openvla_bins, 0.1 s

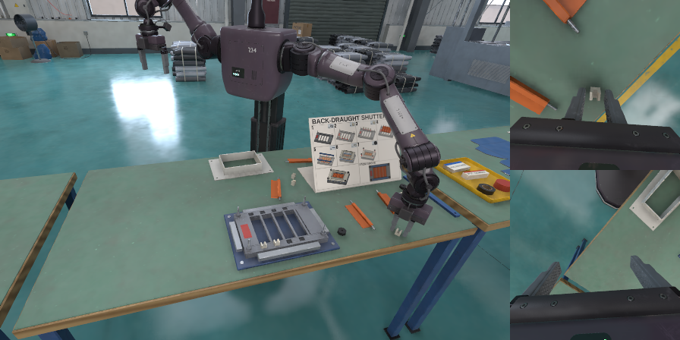R -400 -407 1052, -3 84 54, 87 29 -41, 110. L 483 200 877, -2 84 54, 74 38 -56, 29. Base. Camera 1449, 3 -84 -54

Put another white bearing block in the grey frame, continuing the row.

128 128 128 128 128 128 255 128 128 128 128 128 128 0 128 128 128
